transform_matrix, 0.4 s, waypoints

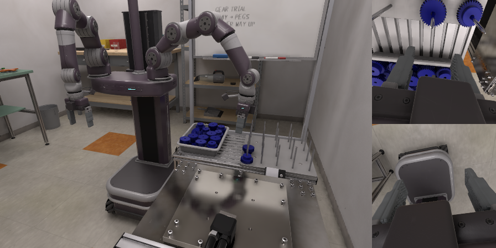R 333 -106 131, 0 0 -100, 0 -100 0, 94. L 160 616 123, 0 -9 -100, 100 -10 1, 59. Base. Camera 1087 691 524, -87 -31 -39, -33 94 -2
right matrix: 1.000 0.000 -0.002 0.333 0.000 -1.000 -0.002 -0.106 -0.002 0.002 -1.000 0.131; gripper: 0.094
left matrix: 0.097 0.995 -0.003 0.160 0.991 -0.097 -0.091 0.616 -0.091 0.006 -0.996 0.123; gripper: 0.059
base: 0.000 0.000 0.000

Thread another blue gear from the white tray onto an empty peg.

right matrix: 1.000 0.000 -0.001 0.333 0.000 -1.000 0.000 -0.106 -0.001 0.000 -1.000 0.131
left matrix: -0.206 0.979 0.008 0.180 0.978 0.206 -0.045 0.492 -0.045 -0.002 -0.999 0.125
